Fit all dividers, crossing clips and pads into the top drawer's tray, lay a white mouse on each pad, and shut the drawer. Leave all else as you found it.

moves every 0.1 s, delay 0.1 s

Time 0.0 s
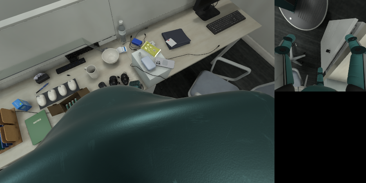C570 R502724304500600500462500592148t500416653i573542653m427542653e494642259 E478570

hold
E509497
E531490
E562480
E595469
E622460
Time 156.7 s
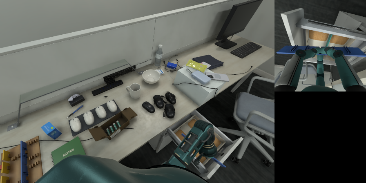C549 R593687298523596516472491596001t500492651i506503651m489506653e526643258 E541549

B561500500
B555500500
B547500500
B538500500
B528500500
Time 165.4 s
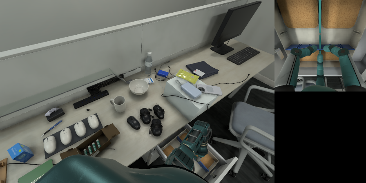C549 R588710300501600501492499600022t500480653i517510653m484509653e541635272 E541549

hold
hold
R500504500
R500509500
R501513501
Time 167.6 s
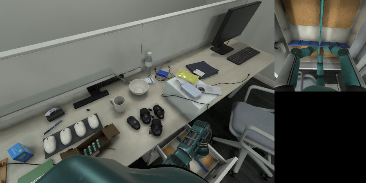C549 R588703300507600507485494599022t500480653i517510653m483510653e535640267 E541549

hold
hold
hold
B497500501
B490500505
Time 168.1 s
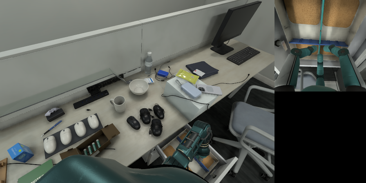C549 R588701300509599509484493598022t500480653i517510653m484509653e533641266 E541549

B479500510
B468500515
B457499519
B449499524
R499499500 B443499526
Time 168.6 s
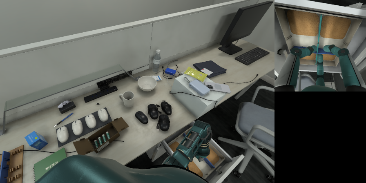C549 R588701299509599508484493598022t500480653i517510653m484509653e533640265 E541549

B438498528
B434498531
B433498530
B435498528
R500500500500499500500 B437498528
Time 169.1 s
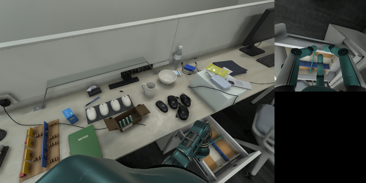C549 R588701300509599509484493598022t500480653i517510653m484509653e537640268 E541549

B442499525
B449499522
B458499519
B468499515
R502502501 B478500509
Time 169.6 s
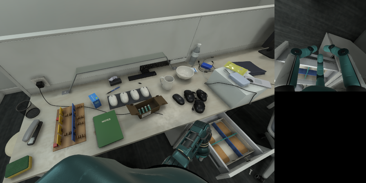C549 R588701300509599509483493598022t500480653i517510653m484509653e535641268 E541549

B489500504
hold
hold
hold
hold
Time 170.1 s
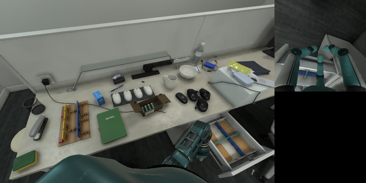C549 R588702300509599509483493598022t500480653i517510653m484509653e533641265 E541549

R499499499
hold
hold
R497490508500494496500t500502500i499499500m501500500
R493477516499488492500
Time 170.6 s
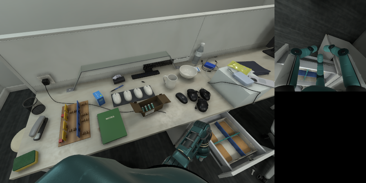C549 R588700301510599509480493598021t500481653i517510653m484509653e532641266 E541549

R487463523499482487500
R482451527499478483500
R476445524498477482500
R473443520498477482500
R470444516498478483500
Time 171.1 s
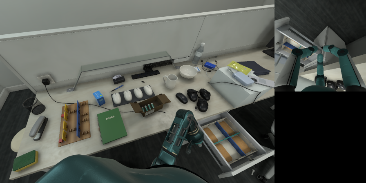C549 R578674313535593515444507583019t500482653i516509653m484509653e520644264 E541549

R466445512498479485500
R461448511498480487500
R457452512498480489500
R452460516498479491500
R448469519498478494500
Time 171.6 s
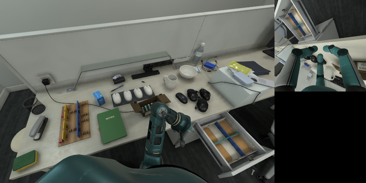C549 R559649320547584527423524559019t500482653i516509653m484509653e512646264 E541549

R445478523496477496500
R443486527494477498500
R441493528493478499500
R439498527491479499500
R438501525490479498500
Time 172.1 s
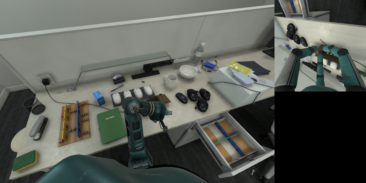C549 R529640333539585536408533521019t500482653i516509653m484509653e501644269 E541549

R436503522489480497500
R435504519487480496500
R435504515486480495500
R434503512487480496500
R433502509487480497500
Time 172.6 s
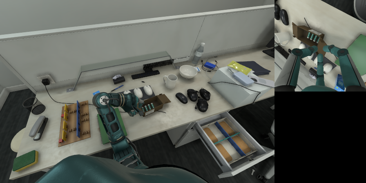C549 R494642342534590529411541478019t500482653i516509653m484509653e487638276 E541549

R433501507487480498500
R433500505488480500500
R434500504488479503500
R434500502488479505500
R434499501489479506500
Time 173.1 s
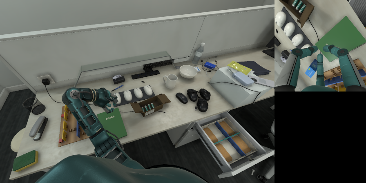C549 R458642345526595518427532439019t500482653i516509653m484509653e470628281 E541549

R434499500489478507500
R434500498489477508500
R434501497490477509500
R434502497491476509500
R438505497492476509500
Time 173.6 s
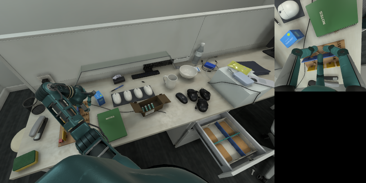C549 R422642344510599506457510410019t500482653i516509653m484509653e455615284 E541549

R453510497495481507500
R470515497497487505500
R486516499
R496512501
R500507501500500502500
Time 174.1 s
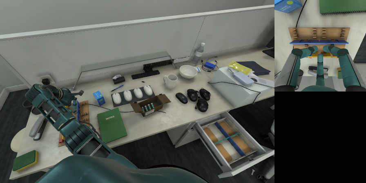C549 R403649342501600500480500402019t500482653i516509653m484509653e449608285 E541549

R501503500
hold
hold
R500510501
R499520501
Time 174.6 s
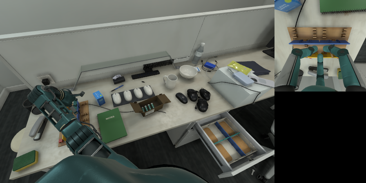C549 R403650342500600500480500402019t500482653i516509653m484509653e450609285 E541549

R499528501
R499531502
R499526501
R500518500
R500512500
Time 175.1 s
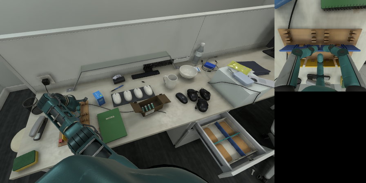C549 R403665343500600500480500402019t500482653i516509653m484509653e451610284 E541549

R500508500
R500503500
hold
R500500500t500503500i497498500m503498500
Rt500506500i495497500m505497500
